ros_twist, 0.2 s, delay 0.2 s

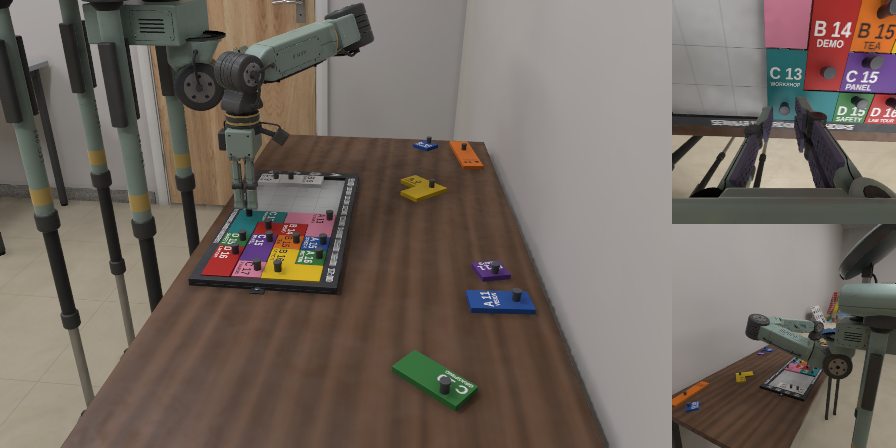R 391 -253 58, 0 0 -100, 4 -100 0, 28. Base. Camera 677 -1278 517, -9 89 -44, 99 11 1

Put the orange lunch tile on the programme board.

twist: {linear: {x: 0.147, y: 0.150, z: 0.021}, angular: {x: 0.00, y: -0.01, z: -0.61}}
gripper: {position: 0.028}
cmd_vel: {linear: {x: 0.000, y: 0.000}, angular: {z: 0.00}}
